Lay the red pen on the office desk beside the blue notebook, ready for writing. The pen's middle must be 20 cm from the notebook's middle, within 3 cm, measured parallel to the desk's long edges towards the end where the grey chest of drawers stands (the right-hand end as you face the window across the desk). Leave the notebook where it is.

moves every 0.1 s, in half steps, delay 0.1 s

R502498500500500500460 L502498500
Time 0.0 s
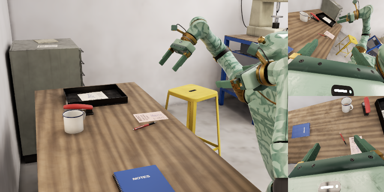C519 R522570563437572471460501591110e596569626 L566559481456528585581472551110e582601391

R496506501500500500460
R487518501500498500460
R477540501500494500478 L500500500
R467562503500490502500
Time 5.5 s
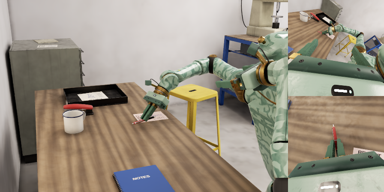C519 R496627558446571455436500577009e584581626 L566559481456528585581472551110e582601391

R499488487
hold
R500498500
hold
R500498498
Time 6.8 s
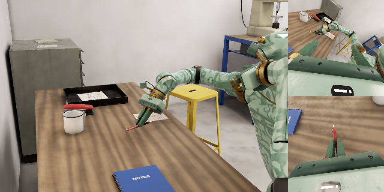C519 R490625530446571455436501577009e560596614 L566559481456528585581472551110e582601391

R477504401e421532431
R477506401
R481510402
R480514405
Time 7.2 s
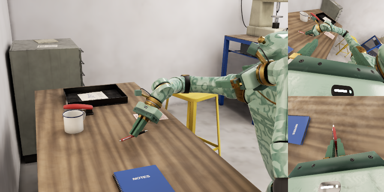C519 R485627507446571455437501577009e545602599 L566559481456528585581472551110e582601391

R482522414
R484528425502500502500
R491536449
R496538470
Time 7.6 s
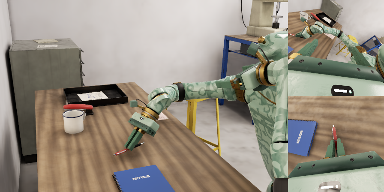C519 R482632493445571456437499577009e537607585 L566559481456528585581471551110e582601391

R500532490
R500522498
hold
hold
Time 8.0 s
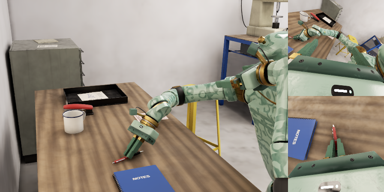C519 R482636492445570455437499577009e537610584 L566559481456528585581472551110e583601391

hold
R500500500500500500500
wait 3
R502500500500500500521
hold
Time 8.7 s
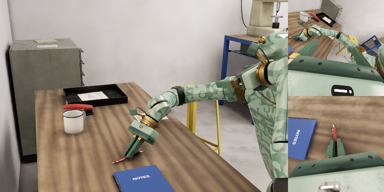C519 R482636492445570455437499577026e537610584 L566559481456528585581472551110e582601391

hold
hold
R500498500500500500510
R502490502
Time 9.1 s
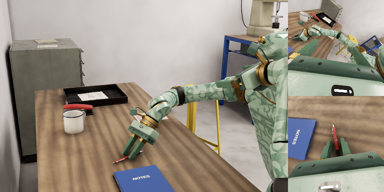C519 R482636492445570455437499577040e537610584 L566559481456528585581472551110e582601391

R505476503500500500540
R514450511500500500540
R524426520500500500540
R535422528500500500530
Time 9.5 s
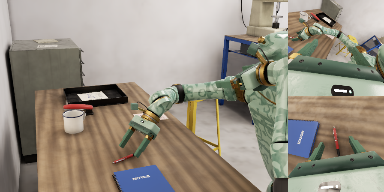C519 R485625495445570455437499577110e537605586 L566559481456528585581471551110e582601391

R538430531
R533450528
R522468519
R512484509
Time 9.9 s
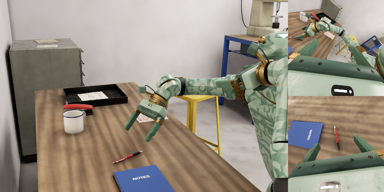C519 R491617500445570455437500577110e539600591 L566559481456528585581471551110e582601391

hold
hold
hold
hold
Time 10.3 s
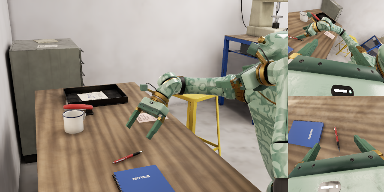C519 R491616500445570455437500577110e539600592 L566559481456528585581471551110e582601391

hold
hold
hold
hold
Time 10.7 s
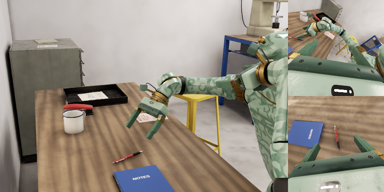C519 R491616500445570455437500577110e539600591 L566559481456528585581472551110e582601391

hold
hold
hold
hold
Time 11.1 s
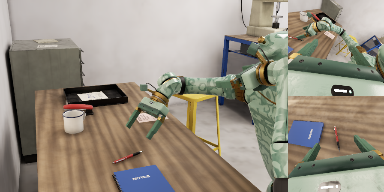C519 R491616500445570455437500577110e539600591 L566559481456528585581472551110e582601391

done
